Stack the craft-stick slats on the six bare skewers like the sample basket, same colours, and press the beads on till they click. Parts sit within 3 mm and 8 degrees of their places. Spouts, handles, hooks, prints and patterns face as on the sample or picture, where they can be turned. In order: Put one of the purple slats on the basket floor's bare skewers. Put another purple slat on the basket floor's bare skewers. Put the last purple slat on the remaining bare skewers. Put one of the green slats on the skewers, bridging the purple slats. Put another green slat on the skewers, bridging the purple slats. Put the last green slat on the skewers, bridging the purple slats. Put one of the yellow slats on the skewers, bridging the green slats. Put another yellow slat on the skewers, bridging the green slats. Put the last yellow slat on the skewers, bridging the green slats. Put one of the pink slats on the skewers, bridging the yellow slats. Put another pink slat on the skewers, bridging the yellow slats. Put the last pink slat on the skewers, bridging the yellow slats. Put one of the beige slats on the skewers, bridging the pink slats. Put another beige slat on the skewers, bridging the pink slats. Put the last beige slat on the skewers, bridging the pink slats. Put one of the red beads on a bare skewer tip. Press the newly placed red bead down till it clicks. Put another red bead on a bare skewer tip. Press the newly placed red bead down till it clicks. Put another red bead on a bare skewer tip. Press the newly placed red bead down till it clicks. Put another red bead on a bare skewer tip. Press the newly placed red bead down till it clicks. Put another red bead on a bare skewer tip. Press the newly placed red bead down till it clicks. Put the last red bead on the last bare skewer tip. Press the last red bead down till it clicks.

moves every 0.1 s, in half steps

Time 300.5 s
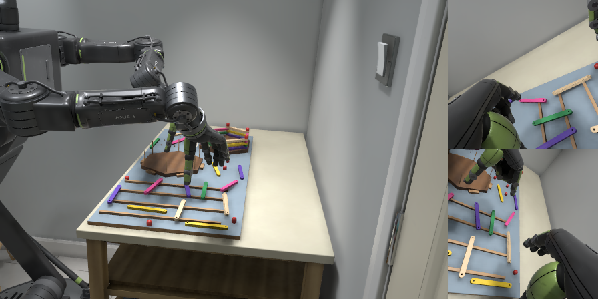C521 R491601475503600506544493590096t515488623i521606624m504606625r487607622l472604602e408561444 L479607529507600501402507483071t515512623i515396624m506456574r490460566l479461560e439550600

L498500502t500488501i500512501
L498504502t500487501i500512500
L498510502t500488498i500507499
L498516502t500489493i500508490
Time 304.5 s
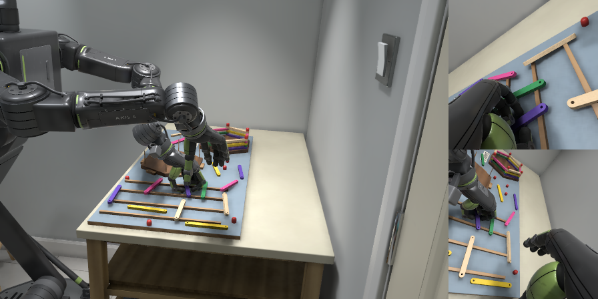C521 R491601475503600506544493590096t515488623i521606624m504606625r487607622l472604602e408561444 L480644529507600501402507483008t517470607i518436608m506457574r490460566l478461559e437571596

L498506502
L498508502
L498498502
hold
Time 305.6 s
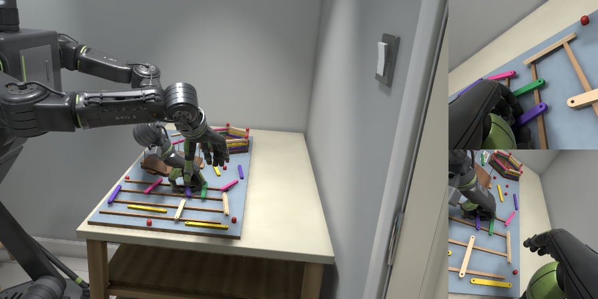C521 R491602475503600506544493590096t515488623i521606624m504606625r487607622l472604602e408561444 L480644529507600501402507483008t517470606i518436608m506457574r490460566l478461559e437571596

hold
L498494502
Lt500495500i501505500
hold
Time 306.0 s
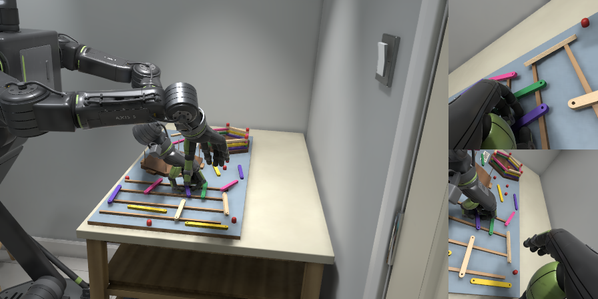C521 R491601475503600506544493590096t515488623i521606624m504606625r487607622l472604602e408561444 L480643529507600501402507483007t517469606i518437608m506457574r490460566l478461559e437571596

Li501505500
Li500505500
Lt500503499i500501499
Lt500501498i500503498m500500499r500500499
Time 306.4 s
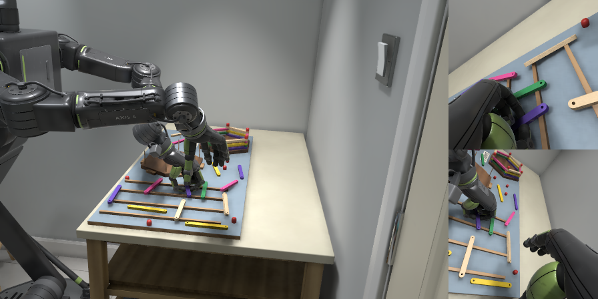C521 R491601475503600506544493590096t515488623i521606624m504606625r487607622l472604602e408561444 L480643529507600501402507483002t517466607i518442609m506457574r490460566l478461559e437571596

Lt501498498i501504497m500500497r500500497l501500497
hold
Lt501496499i501504499m500500497r500500497
Lm500500497r500500497l501500498
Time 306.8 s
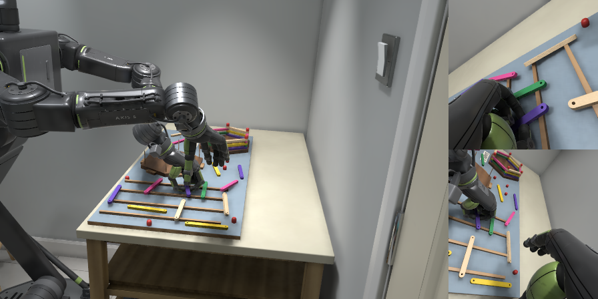C521 R491601475503600506544493590096t515488623i521606624m504606625r487607622l472604602e408561444 L480643529507600501402507483001t518466605i519443607m506457571r491460563l479461556e437571596

Lt500496499m500500497l500500498
Li501505498m500500497r500500497l500500498
Lm500500497r500500497l500500498
hold
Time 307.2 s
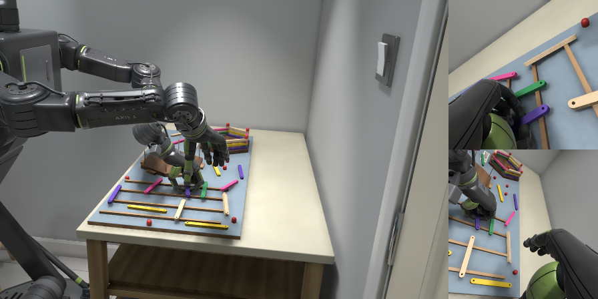C521 R491601475503600506544493590096t515488623i521606624m504606625r487607622l472604602e408561444 L480643529507600501402507483001t518466606i519443608m506457568r491460560l479460554e437571596

L496496504i500505498m500500497r499499497l500499498
hold
hold
Lt500495498m500499498r500499499l500499499
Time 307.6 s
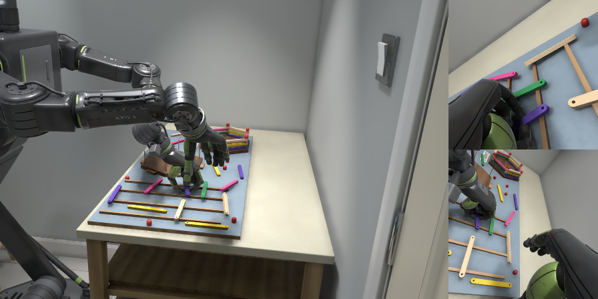C521 R491601475503600506544493590096t515488623i521606624m504606625r487607622l472604602e408561444 L480643529507600501402507483001t518466606i518443608m506457565r490459557l479459552e437571596

hold
L500494502t500496498r500498499
L500486502i501504498
L497474510500496500500t501497499m500500501r500499501l500500501
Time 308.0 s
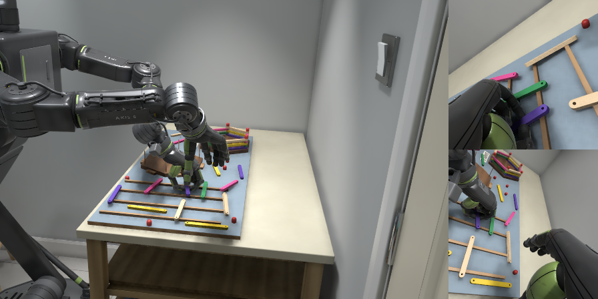C521 R491602475503600506544493590096t515488623i521606624m504606625r487607622l472604602e408561444 L480642529507600501402507483001t517466606i518443608m506456563r490458556l478459551e437570597

L496458524500494500500i501503498m500500502
L496448548500486500500t500498499r500501502l501501502
L496446576500476500500m500500502e506468555
L496450598500472500500m500500502r500501502e503470568
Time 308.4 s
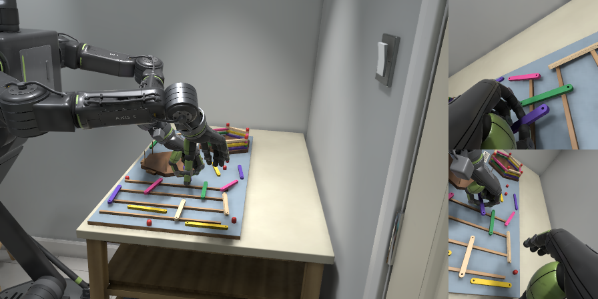C521 R491601475503600506544493590096t515488623i521606624m504606625r487607622l472604602e408561444 L479632539507600502404507472001t517466606i519443608m506456565r490458558l479459553e438565605

L496454606500470500500l500500501e498474572
L495464608502468500500e494478570
L496470606502466500500m500500501e491482567
L494480606500466502500e487492565
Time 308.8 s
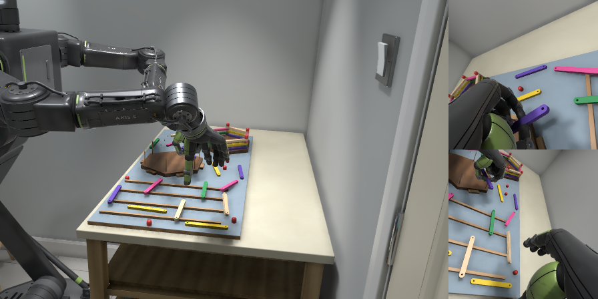C521 R491602475503600506544493590096t515488623i521606624m504606625r487607622l472604602e408561444 L479625561506600503413507451001t517466606i519443608m506456567r490459560l478460554e437560620

L496484606500468500500e483492567
L495492608502468500500e479498567
L495498608502468500500e477500560
L496508602500468502500e475500558
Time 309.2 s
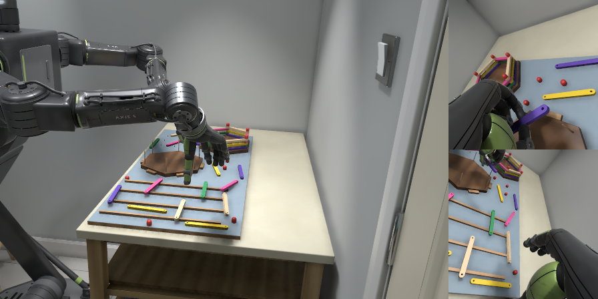C521 R491601475503600506544493590096t515488623i521606624m504606625r487607622l472604602e408561444 L478623581506600505426507434001t517466606i519443608m506456567r490459560l478460554e433559635

L495514590500472500500
L496514570500478500500
L496514546500486500500
L498512524502492500500
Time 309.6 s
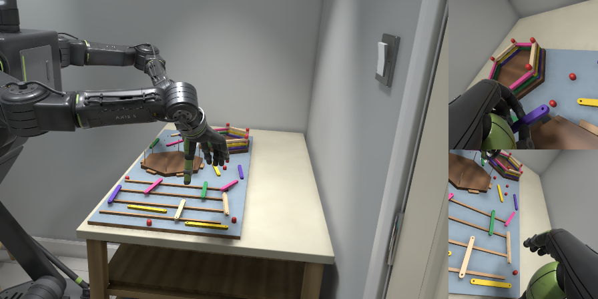C521 R491601475503600506544493590096t515488623i521606624m504606625r487607622l472604602e408561444 L478626599504600505440506420001t517466606i519443608m506456567r490459560l478460554e428560644

L499508508
L498504502
hold
hold
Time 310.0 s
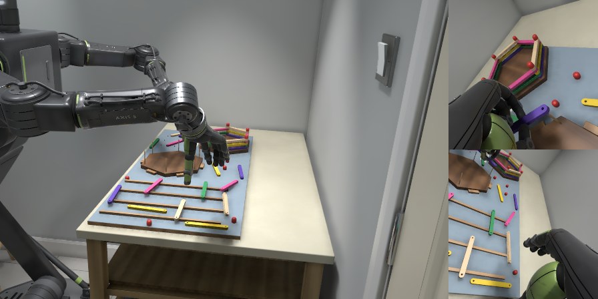C521 R491601475503600506544493590096t515488623i521606624m504606625r487607622l472604602e408561444 L478628601504600506441507420001t517466606i519443608m506456567r490459560l478460554e428561644

hold
L496500498502496500500
L494504496502492500500
L494502496502494500500
hold
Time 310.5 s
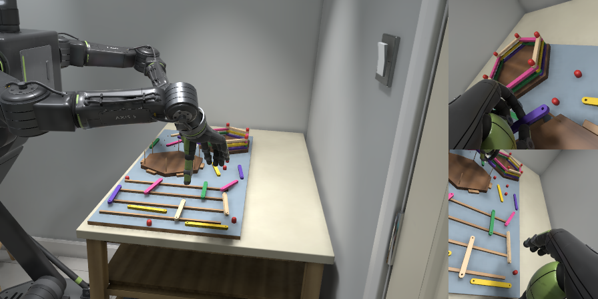C521 R491601475503600506544493590096t515488623i521606624m504606625r487607622l472604602e408561444 L477628600504600507444508418001t517466606i519443608m506456567r490459560l478460554e429562642

hold
hold
L498500502500498500500
hold
L498502500
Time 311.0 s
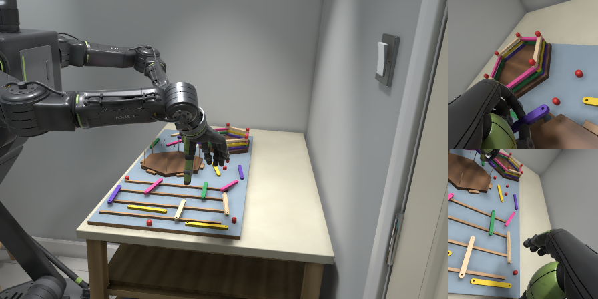C521 R491601475503600506544493590096t515488623i521606624m504606625r487607622l472604602e408561444 L477629600503600508445508417001t517466606i519443608m506456567r490459560l478460554e429562642

L498502500
L498504500
L498504500
L498506500
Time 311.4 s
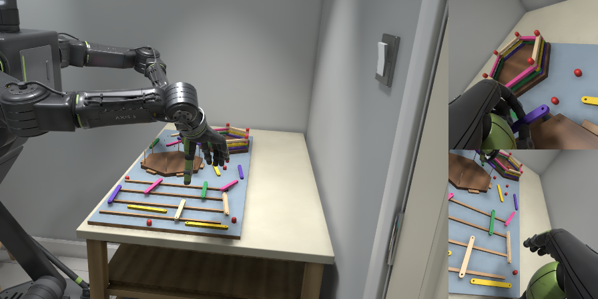C521 R491601475503600506544493590096t515488623i521606624m504606625r487607622l472604602e408561444 L477630600503600508445508417001t517466606i519443608m506456567r490459560l478460554e429563642

L498506502
L498504502
hold
Lt501498499r500500501l501500501
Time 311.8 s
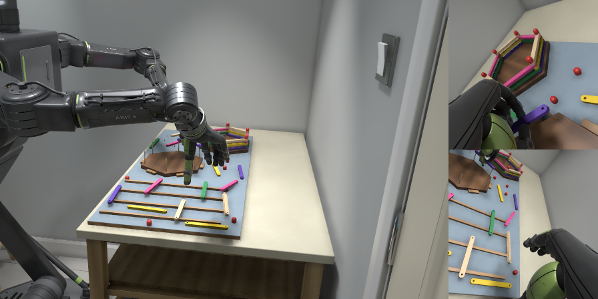C521 R491601475503600506544493590096t515488623i521606624m504606625r487607622l472604602e408561444 L477631600503600508445508417001t517466606i519443608m506456567r490459560l478460554e429563642

hold
hold
L498502500
L498510500500502498500
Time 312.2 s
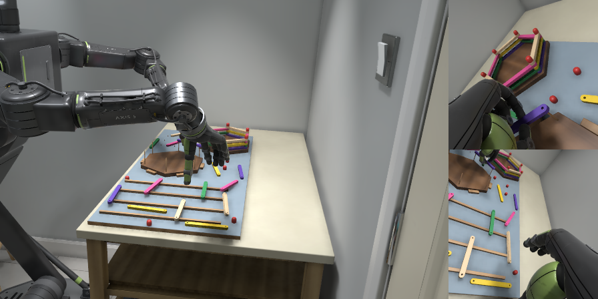C521 R491601475503600506544493590096t515488623i521606624m504606625r487607622l472604602e408561444 L477631600503600508445508417001t518466606i519443608m506456567r490459561l479460555e429563641

L498518500
L498522500
L498522502
L498524502e503508492
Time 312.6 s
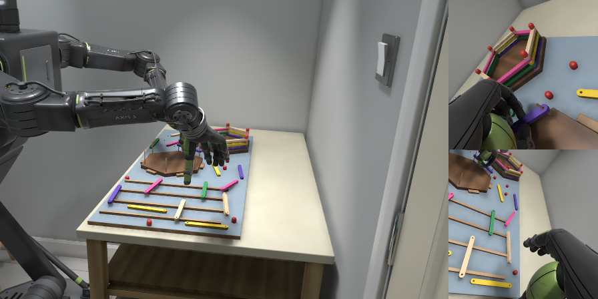C521 R491601475503600506544493590096t515488623i521606624m504606625r487607622l472604602e408561444 L477637600504600508444509418001t518466606i519443608m506456567r490459561l479460555e429566641

L498524500e503506492
L498522500
L498516502
L498510502
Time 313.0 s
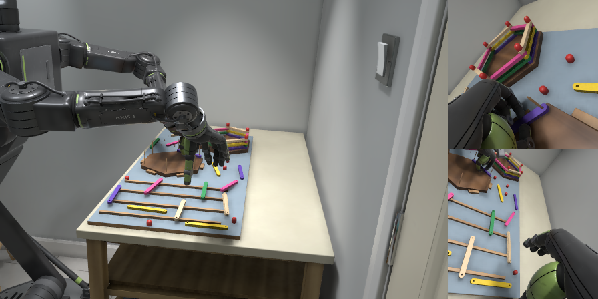C521 R491602475503600506544493590096t515488623i521606624m504606625r487607622l472604602e408561444 L477641600504600508444509418001t518466606i519443608m506456567r490459561l479460555e429568640

L498504500
hold
hold
hold
L498498502t500499501i500502499
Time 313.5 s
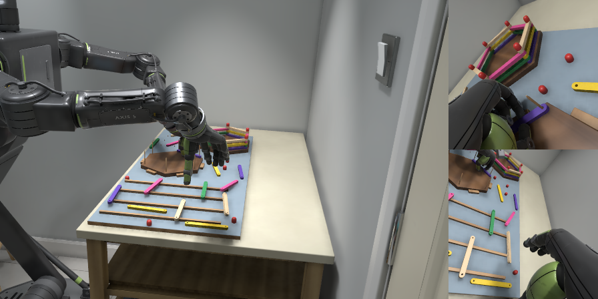C521 R491601475503600506544493590096t515488623i521606624m504606625r487607622l472604602e408561444 L477641600504600508444509418001t518465605i519443608m506456567r490459561l479460555e429568640

Lt500499500i500501500
L498496502t500501500i500499500
Lt500504501i500497500
L498490500t500505501i500495500
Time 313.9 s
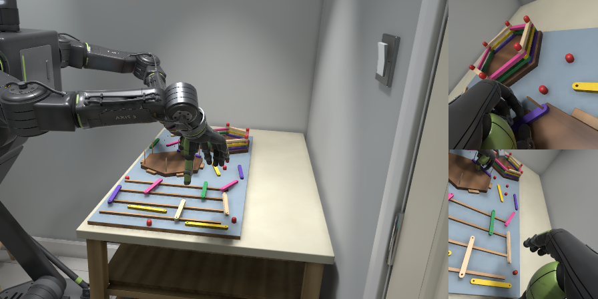C521 R491601475503600506544493590096t515488623i521606624m504606625r487607622l472604602e408561444 L477641600504600508444509418003t518467606i519442608m506456567r490459561l479460555e429568640

L498480500i500496500
L498464502t500500499i499496499m500500502r500500502l500501501
L500452502t500499499m500501504l500501502
L506444496500504500500i499499500m500501505l500501503
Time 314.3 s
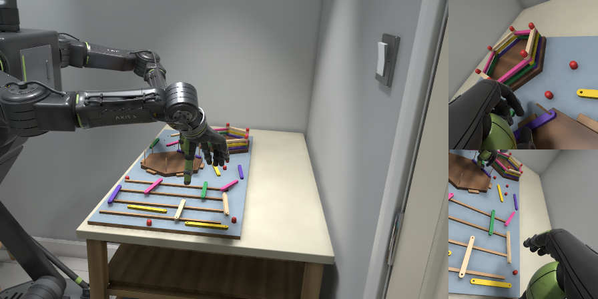C521 R491601475503600506544493590096t515488623i521606624m504606625r487607622l472604602e408561444 L477635600504600508444509418008t518470606i518437607m506456569r490459562l479460556e429565641

L515444489500510500500m500500504r500500502
L530450480500520502500m500500503l500500502e509466491
L544458471498528502500r500500502l500500502
L555466466498532502500
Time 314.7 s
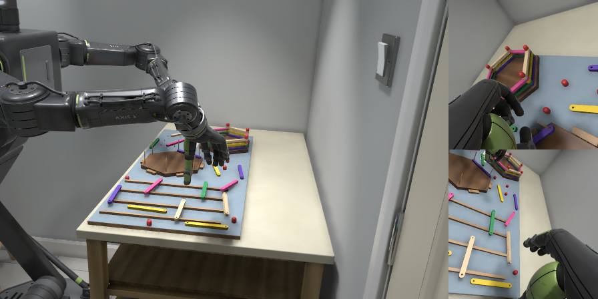C521 R491601475503600506544493590096t515488623i521606624m504606625r487607622l472604602e408561444 L483624596504600507433508426008t518469606i518436608m506457574r490459564l478461559e430559640

L557472464496534502500r500501501
L557480464496536502500r500501501
L555488466498536500500
L555496466498534500500
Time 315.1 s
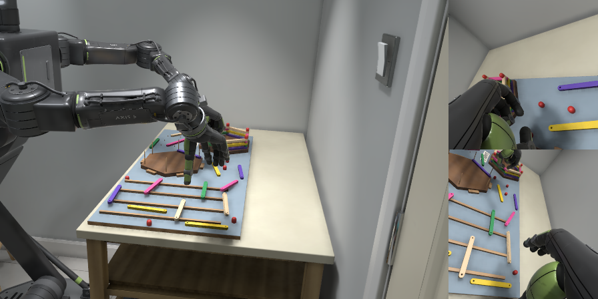C521 R491601475503600506544493590096t515488623i521606624m504606625r487607622l472604602e408561444 L495621589504600504418505443008t518469606i518436608m506457574r490460565l478461560e432557637

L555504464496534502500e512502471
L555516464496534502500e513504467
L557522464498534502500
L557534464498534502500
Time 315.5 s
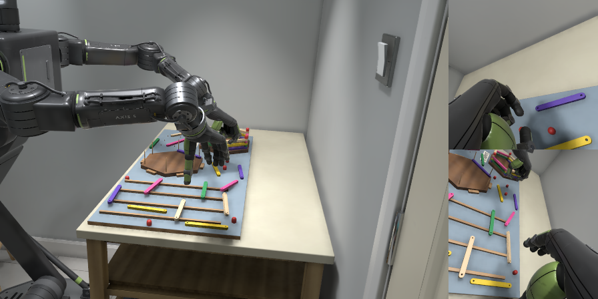C521 R491601475503600506544493590096t515488623i521606624m504606625r487607622l472604602e408561444 L507622581502600501406503465008t518469606i518436608m506457574r490460566l478461560e435558630

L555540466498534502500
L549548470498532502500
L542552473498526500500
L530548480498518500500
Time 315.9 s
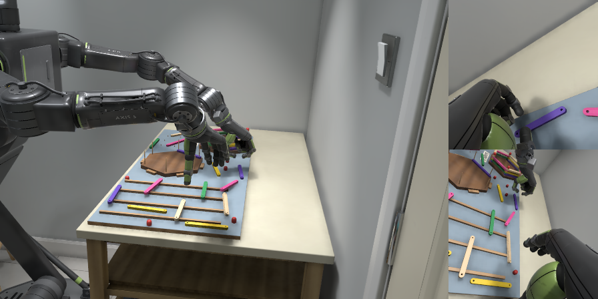C521 R491602475503600506544493590096t515488623i521606624m504606625r487607622l472604602e408561444 L519632574500600500401500488008t518469606i518436608m506457574r490460566l478461560e437565619

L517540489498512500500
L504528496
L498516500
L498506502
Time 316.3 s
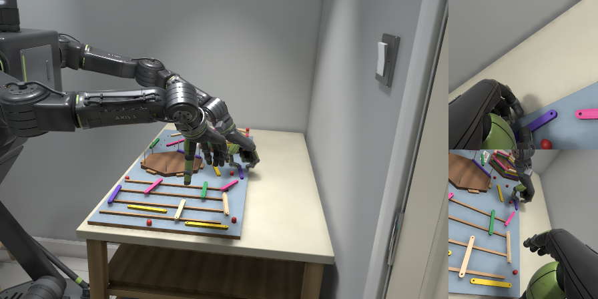C521 R491601475503600506544493590096t515488623i521606624m504606625r487607622l472604602e407561444 L522640571500600499400500496008t518469606i518436608m506457574r490460566l478461560e437570614

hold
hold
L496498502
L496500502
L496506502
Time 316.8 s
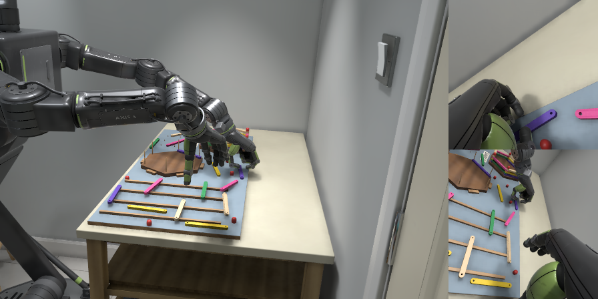C521 R491601475503600506544493590096t515488623i521606624m504606625r487607622l472604602e407561444 L522640571500600499400500496008t518469606i518436608m506457574r490460566l478461560e437570614

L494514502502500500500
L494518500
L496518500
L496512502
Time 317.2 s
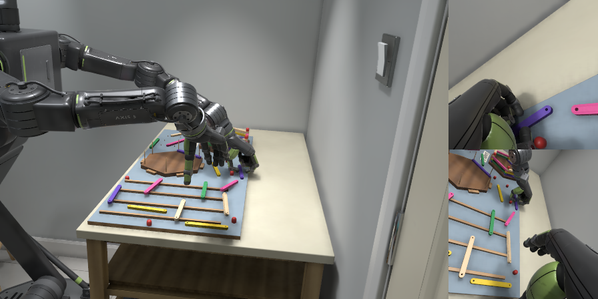C521 R491601475503600506544493590096t515488623i521606624m504606625r487607622l472604602e408561444 L522644571500600500400500496008t518469606i518436608m506457574r490460566l478461560e437572612

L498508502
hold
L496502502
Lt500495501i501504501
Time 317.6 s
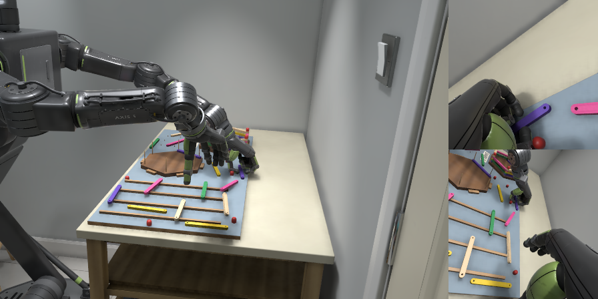C521 R491601475503600506544493590096t515488623i521606624m504606625r487607622l472604602e408561444 L522645571500600500400500496008t518469606i518437607m506457574r490460566l478461560e436573612

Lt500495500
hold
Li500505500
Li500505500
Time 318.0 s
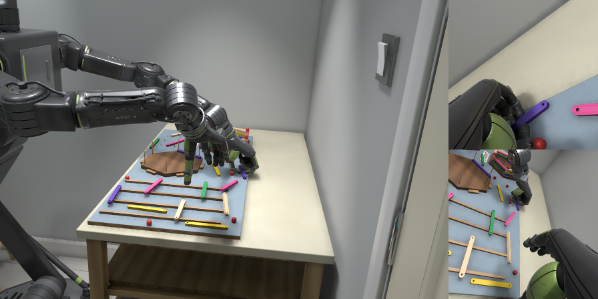C521 R491601475503600506544493590096t515488623i521606624m504606625r487607622l472604602e408561444 L523645571500600500400500496002t518465606i518439608m506457574r490460566l478461560e436573612

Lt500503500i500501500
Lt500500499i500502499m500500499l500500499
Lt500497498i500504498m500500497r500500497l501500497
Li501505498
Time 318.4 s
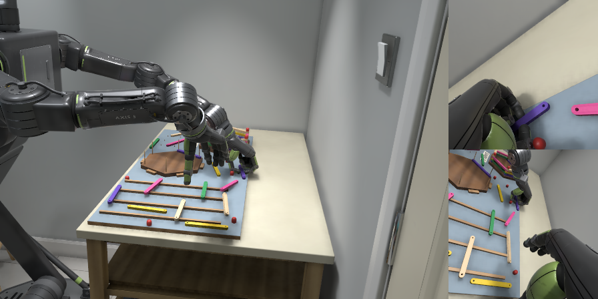C521 R491601475503600506544493590096t515488623i521606624m504606625r487607622l472604602e408561444 L522645571500600500400500496002t518466606i518441608m506457573r490460565l478461559e436573612

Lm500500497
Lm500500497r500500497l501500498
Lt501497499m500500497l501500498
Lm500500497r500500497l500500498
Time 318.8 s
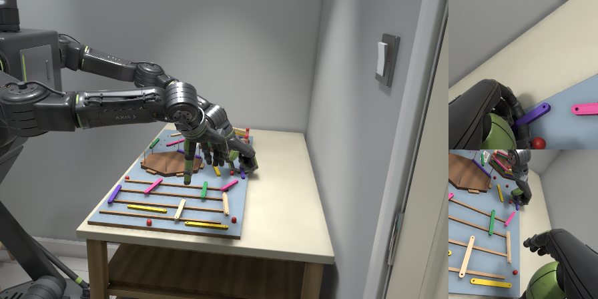C521 R491601475503600506544493590096t515488623i521606624m504606625r487607622l472604602e408561444 L522645571500600500400500496001t518465605i519442607m506456569r490460562l479461556e436573612

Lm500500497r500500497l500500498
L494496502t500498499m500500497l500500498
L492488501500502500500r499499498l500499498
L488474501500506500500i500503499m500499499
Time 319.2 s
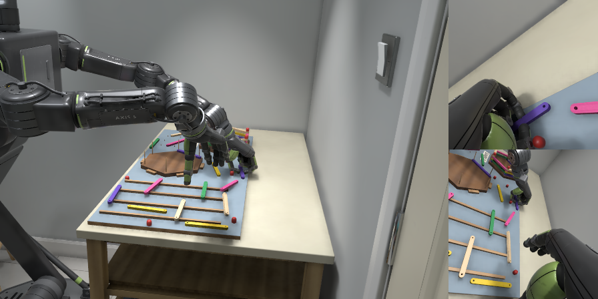C521 R491602475503600506544493590096t515488623i521606624m504606625r487607622l472604602e408561444 L522644571500600500400500496001t518465606i519442607m506456565r490460558l479460553e436572613

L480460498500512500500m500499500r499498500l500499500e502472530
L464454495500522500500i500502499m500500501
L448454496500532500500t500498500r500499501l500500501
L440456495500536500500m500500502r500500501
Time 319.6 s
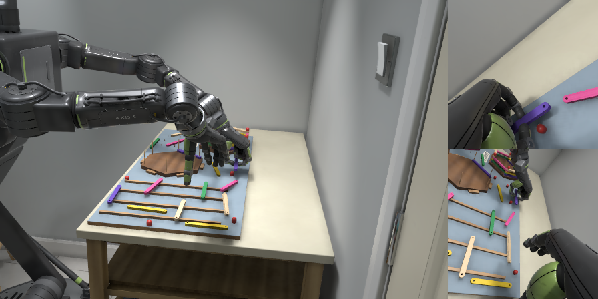C521 R491601475503600506544493590096t515488623i521606624m504606625r487607622l472604602e407561444 L515636570500600501401500512001t518465606i518442608m507456566r490458559l478459553e436566624

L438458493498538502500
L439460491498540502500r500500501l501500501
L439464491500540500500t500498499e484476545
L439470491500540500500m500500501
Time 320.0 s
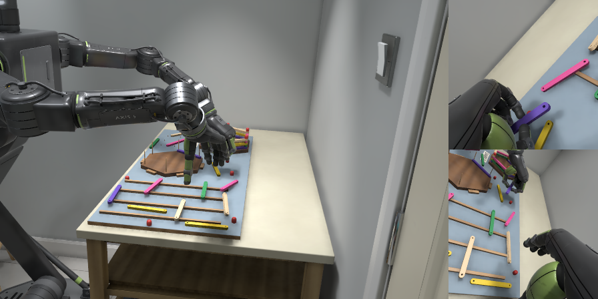C521 R491601475503600506544493590096t515488623i521606624m504606625r487607622l472604602e408561444 L503628568500600500408500539002t518466606i518442608m507456567r490458560l479460554e432561636

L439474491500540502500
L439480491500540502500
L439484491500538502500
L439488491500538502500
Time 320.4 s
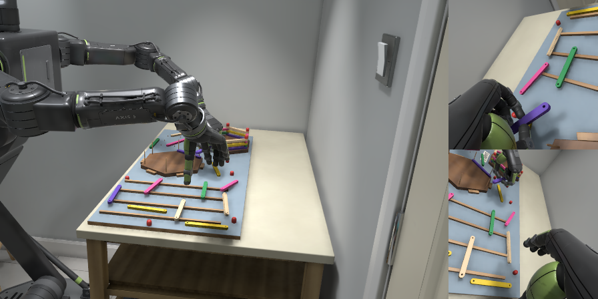C521 R491601475503600506544493590096t515488623i521606624m504606625r487607622l472604602e408561444 L491624567500600500421500561001t518465606i518442608m507456568r490458560l479460554e429559643

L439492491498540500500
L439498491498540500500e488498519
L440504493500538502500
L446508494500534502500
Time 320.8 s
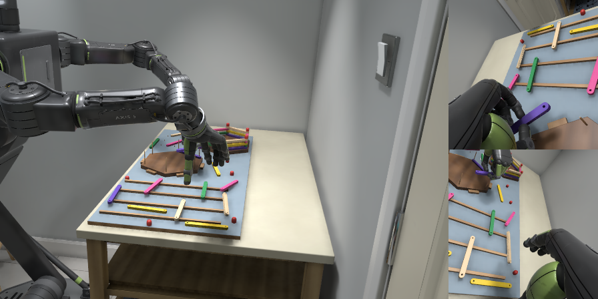C521 R491601475503600506544493590096t515488623i521606624m504606625r487607622l472604602e408561444 L479623564500600500442500581001t518465606i518442608m507456568r490458560l479460554e426558648

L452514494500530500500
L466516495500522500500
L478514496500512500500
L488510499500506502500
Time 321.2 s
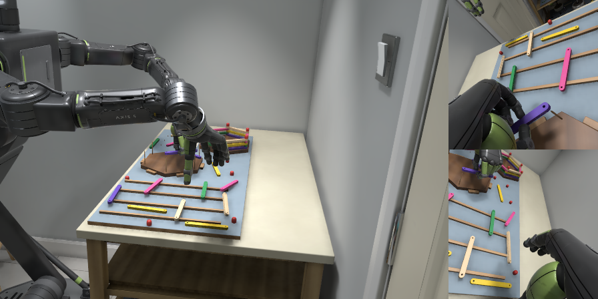C521 R491601475503600506544493590096t515488623i521606624m504606625r487607622l472604602e408561444 L470626563500600500459500591001t518465606i518442608m507456568r490458560l479460554e425561649

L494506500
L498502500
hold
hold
